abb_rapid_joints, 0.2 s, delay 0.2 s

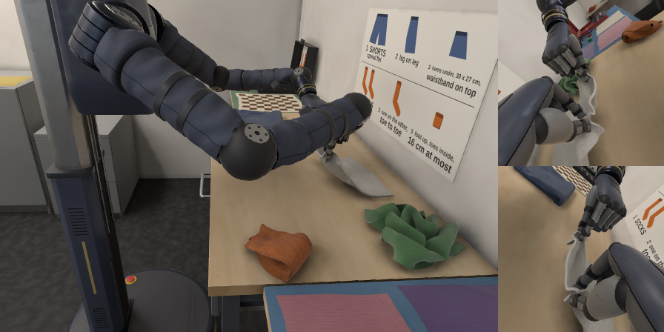R joints 56 36 -59 82 97 -59 -49, 580 -88 255, 5 20 -98, 20 96 21, 0, tips 14 35 124, 17 51 126, 6 45 63, -10 43 56, -22 42 51. L joints 48 27 -45 77 97 -64 -59, 581 48 257, 5 -37 -93, -12 92 -37, 0, tips 15 -44 125, 16 -61 126, 7 -45 62, -10 -43 56, -22 -42 51. Torso joints 760. Base. Camera 233 -889 624, 14 88 -45, 99 -14 4
T_ROB_R: MoveAbsJ [56.3,35.9,-59.1,82.0,96.9,-58.6,-49.4], vmax, fine, tool0;
T_ROB_R: g_MoveTo 0.0;
T_ROB_R: Set_thumb [14.4,35.3,124.4];
T_ROB_R: Set_index [16.8,51.0,125.5];
T_ROB_R: Set_middle [6.3,45.0,62.7];
T_ROB_R: Set_ring [-10.1,42.9,55.8];
T_ROB_R: Set_little [-21.9,41.7,50.9];
T_ROB_L: MoveAbsJ [48.1,27.3,-45.3,76.8,97.1,-64.0,-59.3], vmax, fine, tool0;
T_ROB_L: g_MoveTo 0.0;
T_ROB_L: Set_thumb [15.4,-44.4,125.1];
T_ROB_L: Set_index [15.7,-60.6,126.0];
T_ROB_L: Set_middle [6.8,-45.0,62.4];
T_ROB_L: Set_ring [-10.4,-42.5,56.0];
T_ROB_L: Set_little [-21.9,-41.9,50.9];
Set_torso [760.2];
Set_base [0.0,0.0,0.0];

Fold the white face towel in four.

T_ROB_R: MoveAbsJ [54.2,45.1,-55.2,100.9,96.9,-55.2,-36.8], vmax, fine, tool0;
T_ROB_R: g_MoveTo 0.2;
T_ROB_R: Set_thumb [19.0,66.0,111.0];
T_ROB_R: Set_index [23.0,20.3,108.6];
T_ROB_R: Set_middle [6.3,44.3,62.9];
T_ROB_R: Set_ring [-10.6,42.4,56.0];
T_ROB_R: Set_little [-21.2,40.9,51.6];
T_ROB_L: MoveAbsJ [48.8,33.8,-44.2,92.9,96.2,-66.1,-46.8], vmax, fine, tool0;
T_ROB_L: g_MoveTo 0.2;
T_ROB_L: Set_thumb [18.4,-75.8,110.0];
T_ROB_L: Set_index [21.5,-28.7,110.7];
T_ROB_L: Set_middle [6.7,-44.7,63.1];
T_ROB_L: Set_ring [-10.6,-42.8,55.6];
T_ROB_L: Set_little [-21.4,-41.5,51.1];
